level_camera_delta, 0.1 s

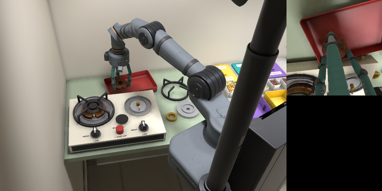R -111 922 1115, 0 100 1, 65 0 76, 74. Base. Camera 987, 1 67 74, 100 -1 0

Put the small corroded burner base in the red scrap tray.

R498518501500499500491 B500500500
